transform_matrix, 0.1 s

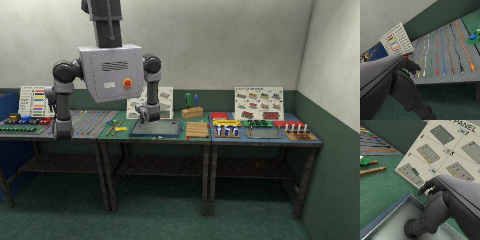R 556 -287 812, 19 15 -97, 96 -25 15, 46, tips 15 5 124, 24 88 126, 5 44 74, -11 40 66, -27 38 60. L 462 308 1008, 0 0 -100, -100 0 0, 96, tips 15 12 123, 26 -105 124, 5 -106 125, -16 -106 122, -40 -102 103. Base. Camera -1214 204 1599, 82 -40 -40, -44 -90 -1
right matrix: 0.225 0.956 0.190 0.556 0.956 -0.254 0.149 -0.287 0.190 0.149 -0.970 0.812; gripper: 0.046; thumb: 0.015 0.005 0.124; index: 0.024 0.088 0.126; middle: 0.005 0.044 0.074; ring: -0.011 0.040 0.066; little: -0.027 0.038 0.060
left matrix: 0.001 -1.000 0.002 0.462 -1.000 -0.001 0.001 0.308 -0.001 -0.002 -1.000 1.008; gripper: 0.096; thumb: 0.015 0.012 0.123; index: 0.026 -0.105 0.124; middle: 0.005 -0.106 0.125; ring: -0.016 -0.106 0.122; little: -0.040 -0.102 0.103
base: 0.000 0.000 0.000

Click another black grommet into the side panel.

right matrix: 0.220 0.954 0.205 0.548 0.957 -0.252 0.144 -0.285 0.189 0.164 -0.968 0.795; gripper: 0.050; thumb: 0.012 0.001 0.124; ring: -0.011 0.040 0.067
left matrix: 0.001 -1.000 0.000 0.460 -1.000 -0.001 0.001 0.309 -0.001 0.000 -1.000 1.008
